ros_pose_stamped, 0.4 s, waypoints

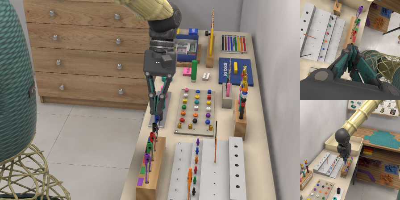R 586 -178 169, -7 -39 -92, -99 12 3, 1. Camera 599 -1084 744, -3 85 -52, 100 3 0
pose: {position: {x: 0.5857, y: -0.1779, z: 0.1692}, orientation: {x: 0.651, y: -0.731, z: 0.124, w: 0.161}}
gripper: {position: 0.0015}

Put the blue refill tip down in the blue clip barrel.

pose: {position: {x: 0.5851, y: -0.1784, z: 0.1698}, orientation: {x: 0.651, y: -0.731, z: 0.124, w: 0.161}}
gripper: {position: 0.0155}
